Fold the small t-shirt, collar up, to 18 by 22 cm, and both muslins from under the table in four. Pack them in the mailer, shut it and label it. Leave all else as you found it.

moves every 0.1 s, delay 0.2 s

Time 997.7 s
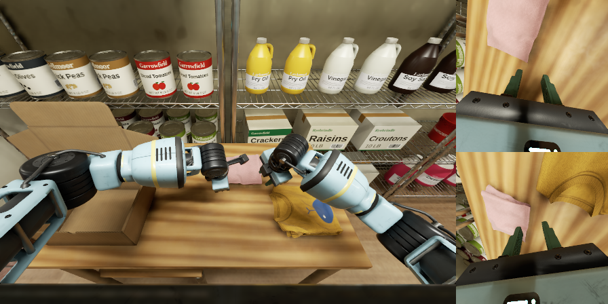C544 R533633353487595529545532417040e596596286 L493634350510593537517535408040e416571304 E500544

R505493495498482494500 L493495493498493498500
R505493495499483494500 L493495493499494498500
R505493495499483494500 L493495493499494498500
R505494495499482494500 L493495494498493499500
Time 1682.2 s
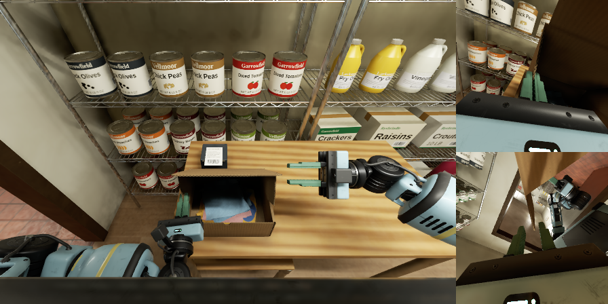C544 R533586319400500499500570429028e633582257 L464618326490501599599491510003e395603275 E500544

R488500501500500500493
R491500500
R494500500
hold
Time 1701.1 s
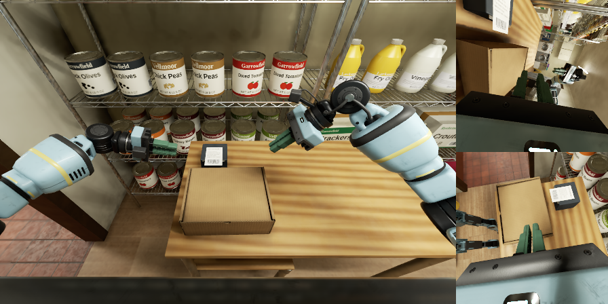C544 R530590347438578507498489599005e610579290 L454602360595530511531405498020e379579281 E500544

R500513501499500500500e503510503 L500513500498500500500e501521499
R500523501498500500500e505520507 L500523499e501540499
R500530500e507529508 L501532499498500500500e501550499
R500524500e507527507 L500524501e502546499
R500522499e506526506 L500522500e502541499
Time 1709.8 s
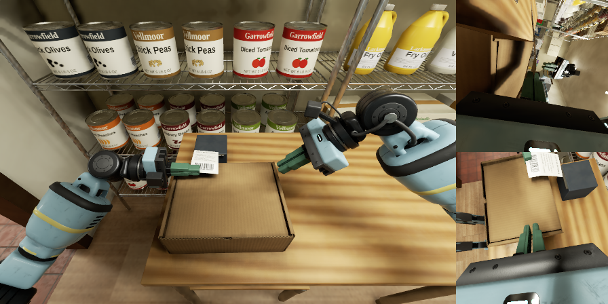C544 R530584323438578507498489599005e615579274 L479592325598516509516401501000e391606255 E500544

L500503471
L500505472500500501500
L500506472500500502500
L500506475
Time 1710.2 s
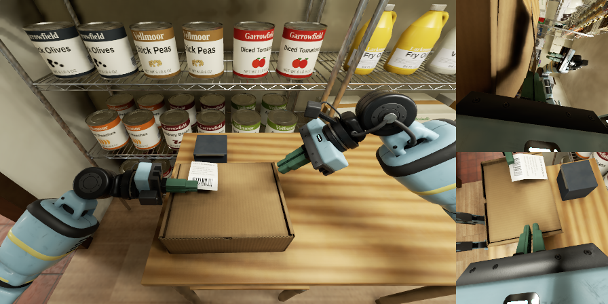C544 R530585323438578507498489599005e615579274 L479593313598518510518402499000e385606246 E500544

L500506481500500501500
L500504488
L500502495
L500500499
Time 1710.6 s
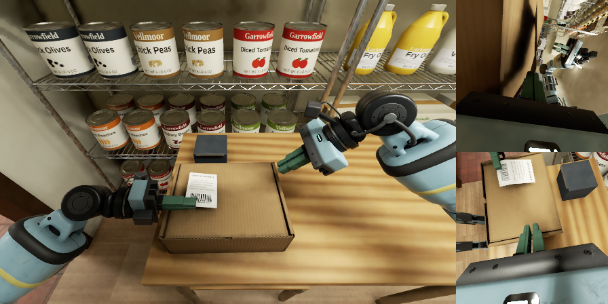C544 R530585323438578507498489599005e615579274 L479595305597520510520402499000e381605239 E500544

hold
hold
R494500501500500498500 L500500500499500500500
R488501501500500496500 L500501500499500499500
R480502502499500494500 L500501500499500498500
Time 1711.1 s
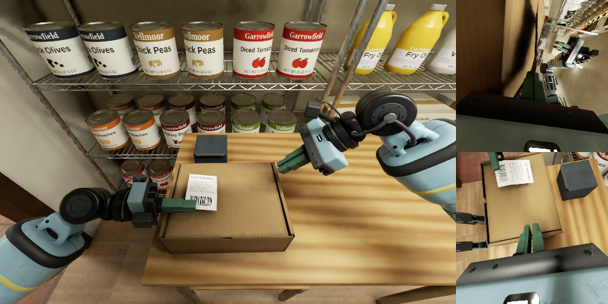C544 R530585323439579508498489599005e614579275 L479595304597520510520402499000e381605239 E500544

R475502502499501493500 L500501500498500497500
R473502502499501492500 L500501500498500497500
R474502502498501492500 L499501500498500497500
R474502502498501492500 L500501500498500497500
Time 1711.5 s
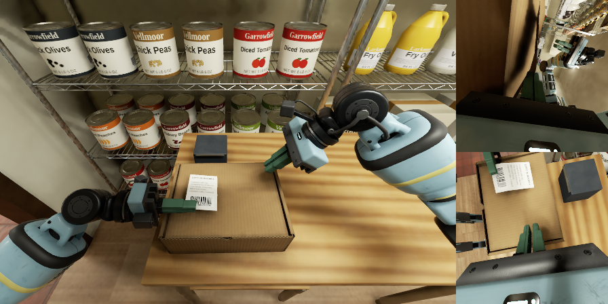C544 R520585324447584507498490600005e605577283 L479596304598517509517401502000e382606238 E500544

R474502502499501493500 L500501500498500497500
R474503502499500493500 L500501500498500498500
R475503502499500492500 L500500500498500498500
R475503503499501492500 L500500500498500497500
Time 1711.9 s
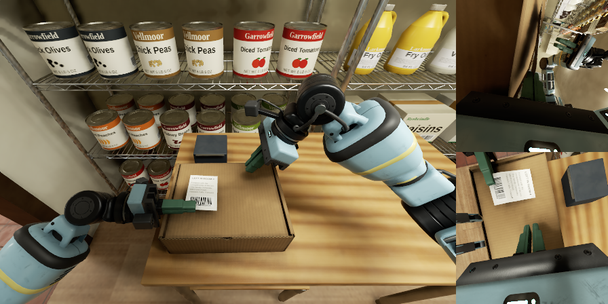C544 R509586325457590505498493600005e593573291 L479596304599513509513401505000e383608237 E500544

R476504502499501493500 L500501500498500497500
R476506502499500493500 L500501500497500497500
R476508502499500493500 L500501500497500497500
R476510502499500493500 L500501500498500497500
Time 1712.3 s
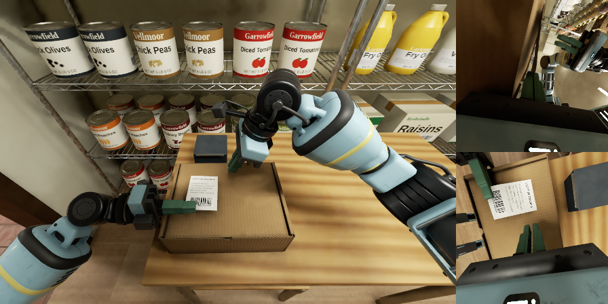C544 R498588326467594504498495600005e580569297 L479597304599509509508401508000e384609236 E500544

R477512502499500494504 L500501500498500498500
R477514502499501494504 L500500500497499498500
R477515502499501494500 L500500500497499497500
R481512501500500495500 L500500500498500498500
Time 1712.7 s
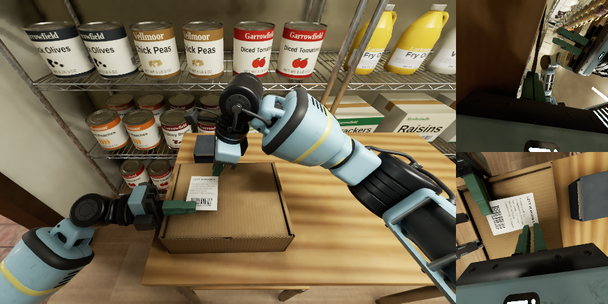C544 R488594326477597502498497600008e568567299 L479597304599506509505401512000e385610235 E500544

R487509501500500496500 L500501500499500499500
R494505501 L500500500499500499500
R498501501500500500503 L500500500
R500500500500500500503
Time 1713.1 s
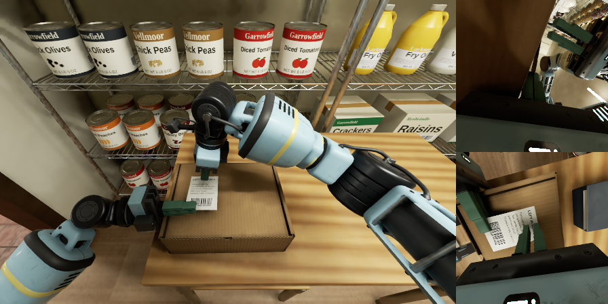C544 R482598327483598502498498600008e560566300 L479597304600503509502401514000e386611234 E500544

R500500500500500500503
R500500500500500500495
hold
hold
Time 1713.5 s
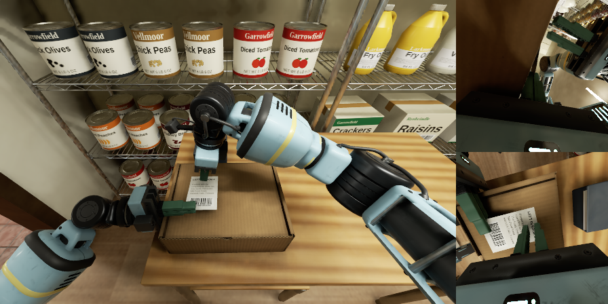C544 R482598327483598502498498600003e560566300 L479597304600503509502401514000e386611234 E500544

R500504498
R500508497
R500508498
R499505499
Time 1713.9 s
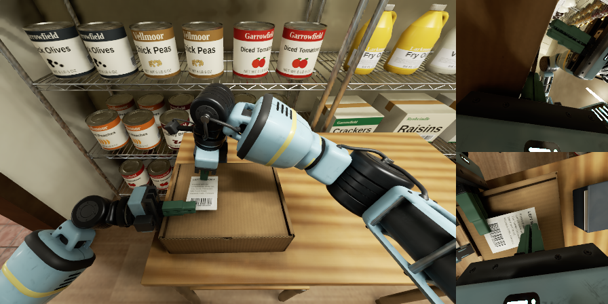C544 R482599326483598502498498600003e561567300 L479597304600503509502401514000e386611234 E500544

R499503500
hold
hold
hold
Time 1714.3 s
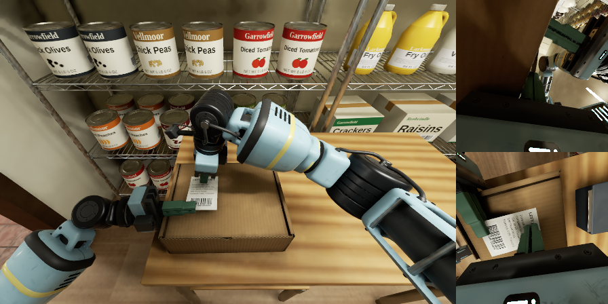C544 R482601326483598502498498600003e561568299 L479597304600503509502401514000e386611234 E500544

hold
R500501500
R500502500
R500503500
R500503500
R500503500
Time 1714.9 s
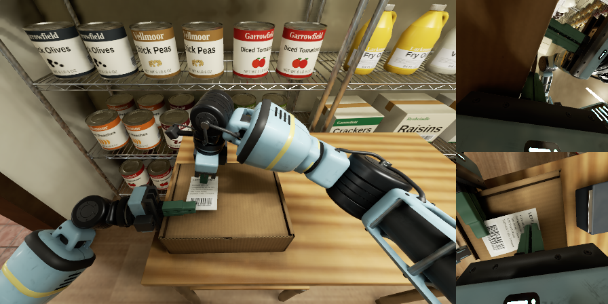C544 R482601326483598502498498600003e561568299 L479597304600503509502401514000e386611234 E500544

hold
hold
hold
hold
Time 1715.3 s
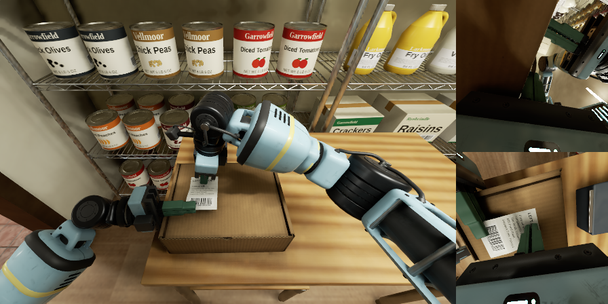C544 R482602326483598502498498600003e561569299 L479597304600503509502401514000e386611234 E500544

hold
hold
L500499500500500500510
L500498500500500500509
L500498500
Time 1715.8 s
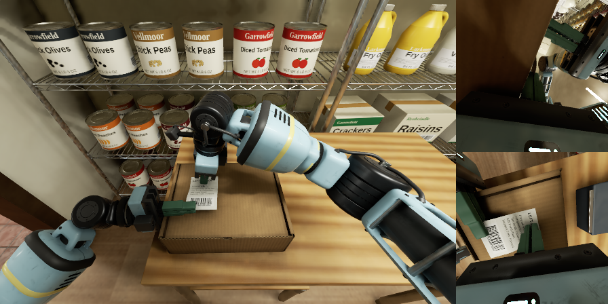C544 R482602326483598502498498600003e561569299 L479597304600503509502401514000e386611234 E500544

L500498499
L497499499
L494499498
L488500498
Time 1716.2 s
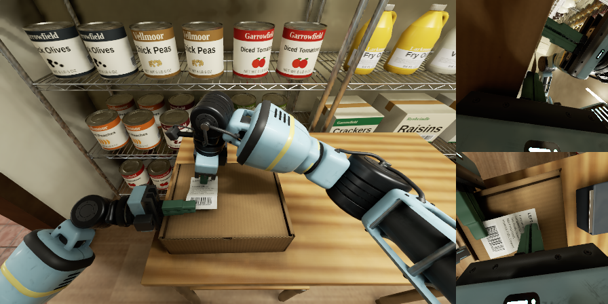C544 R482602326483598502498498600002e561569299 L479596304600503509502401514004e386611234 E500544

L484500498
L481500499
L477498500500500500505
L472495500
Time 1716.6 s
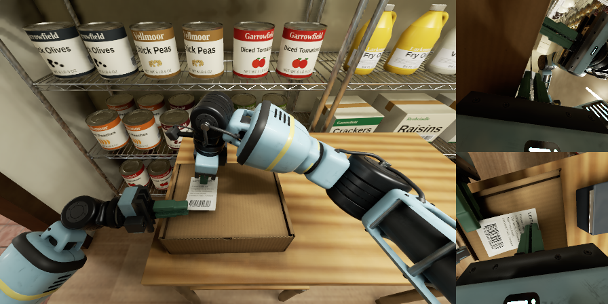C544 R482602326483598502498498600002e561569299 L472596303600503509502401514009e383609231 E500544

L467491502500500500515
L465487503
L466483503500500500510
L470484503
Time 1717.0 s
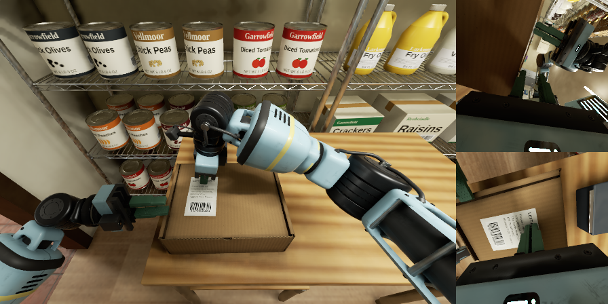C544 R482602326483598502498498600002e561569299 L459592304600503509502401514025e377604228 E500544

L476486503500500500505
L484490502
L490494502e494493501
L495497502
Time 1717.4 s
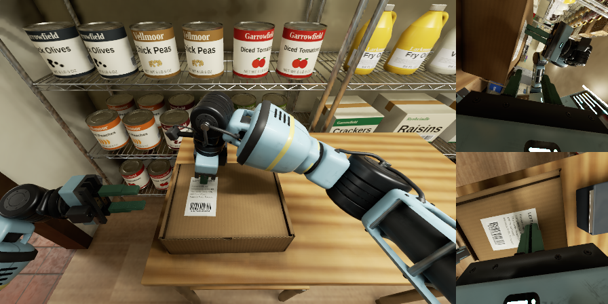C544 R482602326483598502498498600002e561569299 L448586304599504509502401514040e373600227 E500544

hold
L500500500
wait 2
R500499500501500498500
R500496499501500496500
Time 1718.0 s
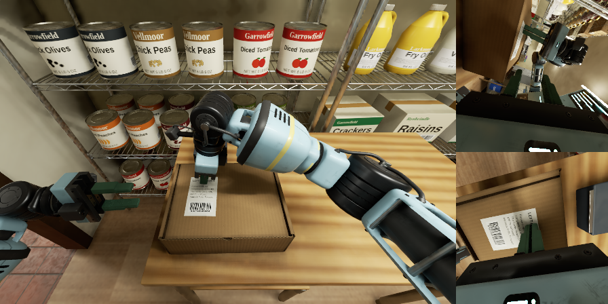C544 R482601326483598502498498600002e561569299 L447585305599504509502401514040e372598227 E500544

R499494493
R499495487
R500500485
R501504485e506500500
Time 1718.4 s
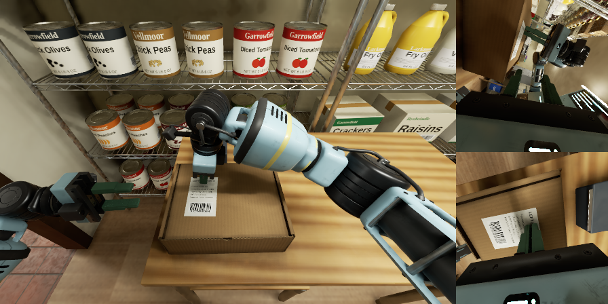C544 R481600324486599503498497600003e560567299 L447585305600503509502401514040e372598227 E500544

R500506490e506496501
R500505497e504495501
R500504500500500500500e502498501
R500502500
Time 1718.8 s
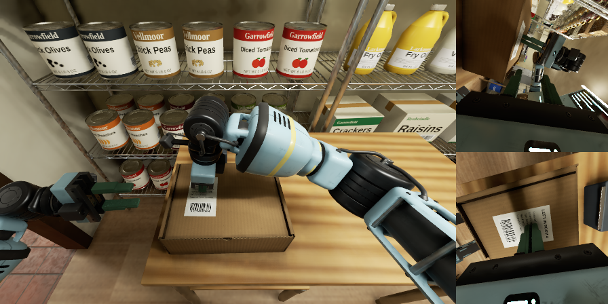C544 R482601319486599503498497600003e562567300 L447585305600503509502401514040e372599227 E500544

R500502500
hold
hold
hold
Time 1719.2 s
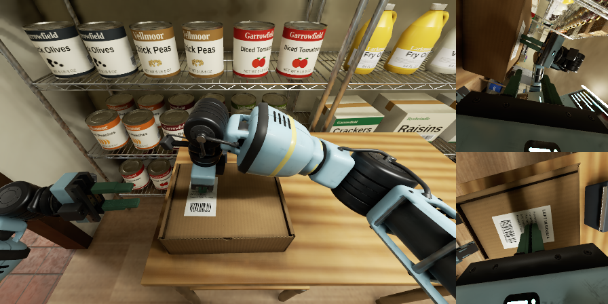C544 R482602319486599503498496600003e562566300 L447585305599504509502401514040e372598227 E500544

R500503500
hold
R500504500
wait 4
R500500499
R500497498
R500494493
R500495487
R500499484
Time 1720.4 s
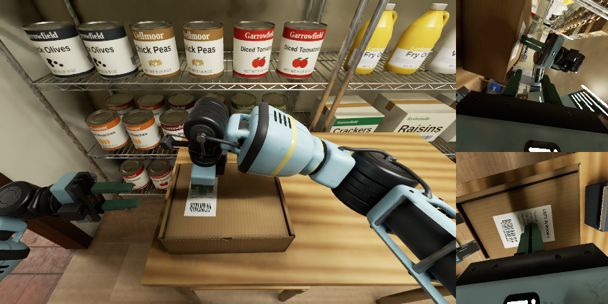C544 R482600318486599503498497600003e562566300 L447585305600503509502401514040e372598227 E500544

R500504485
R500506491
R500506497
R500504499
